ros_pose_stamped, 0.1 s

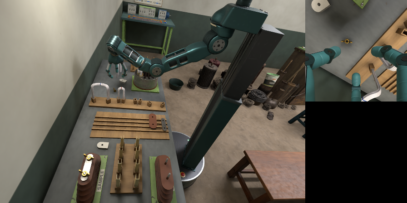R 591 114 166, -6 -7 -100, -51 86 -2, 64, tips 0 -41 153, 35 20 152, -35 20 152. Base. Camera 176 898 699, 14 -76 -64, -94 -31 16
pose: {position: {x: 0.5912, y: 0.1141, z: 0.1656}, orientation: {x: 0.263, y: -0.964, z: 0.024, w: 0.040}}
gripper: {position: 0.0642}
thumb: {thumb_x: 0.0000, thumb_y: -0.0407, thumb_z: 0.1527}
index: {index_x: 0.0348, index_y: 0.0201, index_z: 0.1523}
middle: {middle_x: -0.0350, middle_y: 0.0202, middle_z: 0.1523}
base: {forward: 0.0000, left: 0.0000, turn_left: 0.000}

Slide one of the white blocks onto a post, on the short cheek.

pose: {position: {x: 0.6051, y: 0.0675, z: 0.1305}, orientation: {x: 0.165, y: -0.985, z: 0.015, w: 0.041}}
gripper: {position: 0.0645}
index: {index_x: 0.0353, index_y: 0.0198, index_z: 0.1523}
middle: {middle_x: -0.0356, middle_y: 0.0200, middle_z: 0.1523}
base: {forward: 0.0002, left: 0.0000, turn_left: 0.000}
